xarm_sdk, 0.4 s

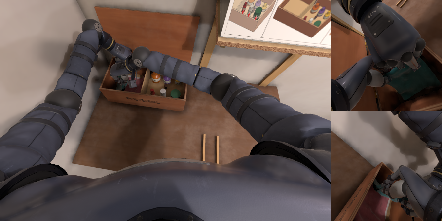R 532 169 137, 13 12 -98, 21 97 14, 0, tips 14 36 125, 24 48 125, 7 49 127, -10 43 56, -22 42 51. L 623 149 131, 13 12 -99, 20 97 14, 0, tips 16 -38 125, 25 -52 126, 6 -53 126, -10 -43 56, -22 -42 51. Base. Head -6 66. Camera 110 -6 692, 41 -4 -91, -10 -100 0
right.set_servo_cartesian([532.4, 169.1, 137.1, 171.8, 6.0, 167.1])
right.set_gripper_position(0)
right.move_thumb(14.3, 36.0, 125.4)
right.move_index(23.7, 48.4, 125.1)
right.move_middle(7.0, 49.4, 126.6)
right.move_ring(-10.3, 42.5, 55.9)
right.move_little(-21.8, 42.0, 50.8)
left.set_servo_cartesian([622.7, 148.8, 131.1, 171.8, 5.6, 167.4])
left.set_gripper_position(0)
left.move_thumb(15.5, -38.0, 125.4)
left.move_index(24.8, -52.2, 126.2)
left.move_middle(6.3, -52.9, 126.0)
left.move_ring(-9.9, -43.1, 55.8)
left.move_little(-22.1, -42.1, 50.9)
base.move(0.0, 0.0, 0.0)
head.move(-5.7, 65.8)

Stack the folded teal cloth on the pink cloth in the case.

right.set_servo_cartesian([529.8, 157.4, 131.7, 175.8, 5.2, 167.3])
right.move_thumb(16.3, 51.5, 120.5)
right.move_index(22.3, 44.1, 123.5)
right.move_middle(5.7, 41.3, 122.5)
right.move_ring(-10.6, 42.8, 55.7)
right.move_little(-21.4, 41.9, 50.8)
left.set_servo_cartesian([620.4, 136.8, 126.6, 175.7, 5.1, 167.4])
left.move_thumb(16.4, -52.8, 120.7)
left.move_index(22.7, -44.9, 123.2)
left.move_middle(5.6, -47.0, 122.5)
left.move_ring(-10.0, -43.3, 55.7)
left.move_little(-21.7, -41.9, 51.2)
base.move(0.2, 0.0, 0.0)
